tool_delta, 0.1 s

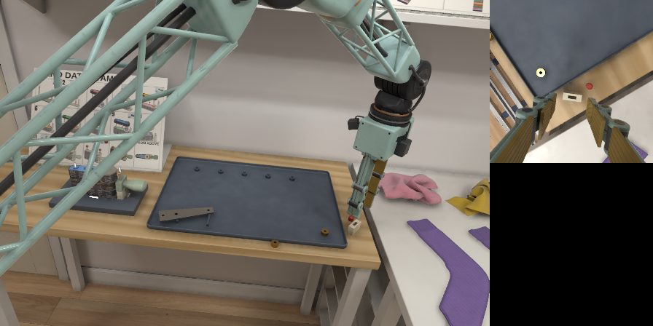R 346 546 746, -1 100 0, 69 1 73, 56. Base. Camera 644, 4 52 86, 100 -8 0

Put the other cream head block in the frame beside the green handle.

R500500507499499500500 B500500500
